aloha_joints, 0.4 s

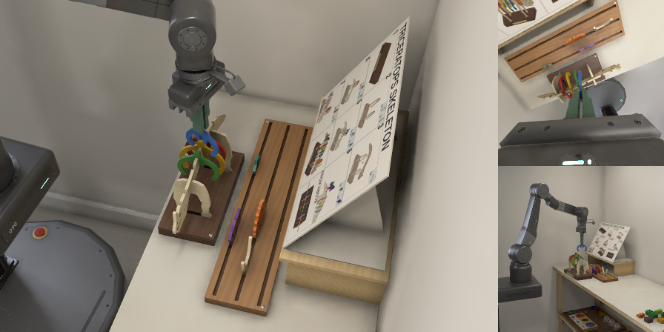R joints -21 29 77 0 74 36, 546 119 268, 0 0 -100, -25 -97 0, 5. Torso joints 419. Camera 880 -601 1072, -20 62 -76, 95 32 0
[-0.372, 0.503, 1.351, -0.003, 1.288, 0.628, 0.04, 0.419]

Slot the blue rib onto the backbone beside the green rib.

[-0.362, 0.464, 1.417, -0.001, 1.261, 0.327, 0.00, 0.419]
